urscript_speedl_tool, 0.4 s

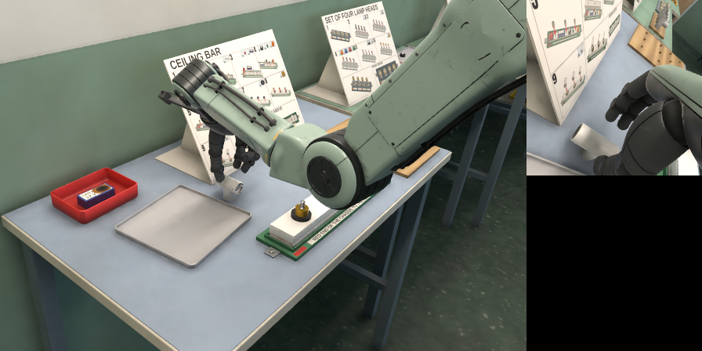R -32 548 958, 0 100 0, 63 0 78, 48, tips 19 22 149, 31 89 150, 8 90 150, -13 48 80. Base. Camera 624, 4 50 86, 100 -7 0

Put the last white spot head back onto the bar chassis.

speedl(in_tool([0.000, 0.002, 0.073, 0.00, 0.00, 0.00]), a=5)
rq_move(172)
set_thumb([0.000, 0.013, 0.000])
set_index([0.000, -0.013, 0.000])
set_middle([0.000, -0.013, 0.000])
set_ring([0.000, 0.000, 0.000])
set_base([0.000, 0.000, 0.000])
